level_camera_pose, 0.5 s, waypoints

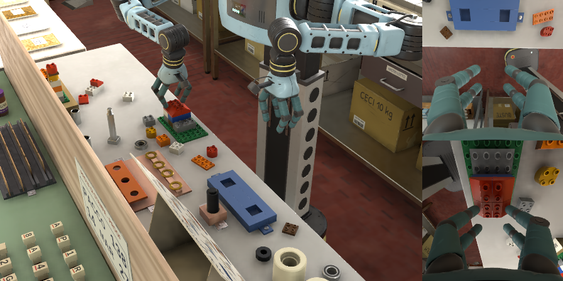R -138 826 1427, -10 98 18, -87 0 -50, 41, tips 19 -29 132, 19 29 132, -19 27 131, -19 -27 131. L 154 705 1102, 0 100 0, -50 0 87, 40, tips 19 28 131, 19 -28 131, -19 -28 131, -19 28 131. Base. Camera 899, -1 57 82, 100 2 0
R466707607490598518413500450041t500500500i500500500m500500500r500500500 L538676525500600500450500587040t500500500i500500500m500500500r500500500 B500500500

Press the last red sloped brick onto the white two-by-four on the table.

R466704607490598518413500450038t500501499i500498499r500501500 L539676526500600500450500587039r500500499
